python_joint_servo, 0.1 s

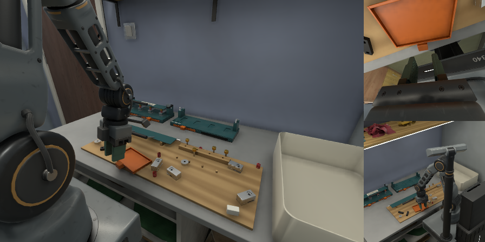R joints -18 9 141 9 41 24, 295 97 68, -20 4 -98, -23 -97 0, 33. Torso joints 438. Base. Camera 11 -287 377, 81 42 -41, 46 -89 1
arm.servo_j([-0.312, 0.161, 2.455, 0.159, 0.707, 0.410])
arm.gripper.move(0.033)
torso.move(0.438)
base.move(0.000, 0.000, 0.000)

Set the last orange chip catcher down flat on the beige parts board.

arm.servo_j([-0.316, 0.168, 2.466, 0.168, 0.690, 0.407])
